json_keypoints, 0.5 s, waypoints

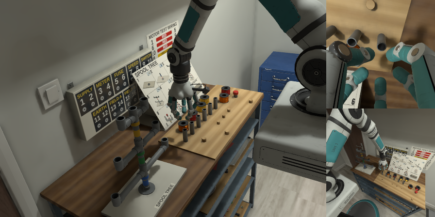R 544 -111 145, 0 0 -100, 71 70 0, 37, tips 0 -27 147, 25 -8 147, 16 21 147, -16 21 146, -25 -8 146. Base. Camera 12 757 767, 51 -70 -50, -84 -54 -10
{"arm": {"points": [544.9, -110.9, 265.4, 524.2, -130.5, 145.5, 564.5, -90.5, 145.4], "thumb": [0.0, -26.8, 146.5], "index": [24.7, -8.0, 146.5], "middle": [15.8, 21.1, 146.7], "ring": [-15.5, 21.0, 146.2], "little": [-25.1, -8.1, 146.2]}, "base": [0.0, 0.0, 0.000]}

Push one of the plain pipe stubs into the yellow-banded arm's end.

{"arm": {"points": [544.3, -109.0, 175.7, 523.7, -128.6, 55.8, 563.9, -88.7, 55.7], "index": [24.8, -7.9, 146.5], "middle": [16.1, 21.3, 146.3], "ring": [-15.7, 21.0, 146.1], "little": [-25.2, -8.2, 146.2]}, "base": [0.0, 0.1, 0.000]}
